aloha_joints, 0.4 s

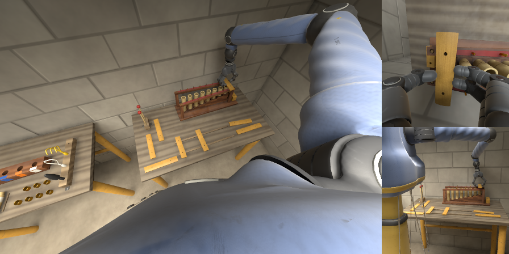R joints 93 46 -117 74 -71 -1 24, 866 -551 216, 1 -17 -99, -7 98 -17, 32, tips 0 -29 159, 15 26 159, -15 26 160. Torso joints 906. Base. Head -16 58. Camera 124 -28 926, 50 -14 -85, -28 -96 0
[1.624, 0.807, -2.041, 1.286, -1.232, -0.012, 0.423, 0.21, 0.000, -0.029, 0.159, 0.015, 0.026, 0.159, -0.015, 0.026, 0.160, 0.906, 0.000, 0.000, 0.000, -0.279, 1.018]

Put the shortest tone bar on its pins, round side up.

[1.600, 0.801, -2.040, 1.272, -1.211, -0.019, 0.419, 0.12, 0.000, -0.017, 0.153, 0.015, 0.018, 0.156, -0.015, 0.019, 0.157, 0.906, 0.000, 0.000, 0.000, -0.279, 1.017]
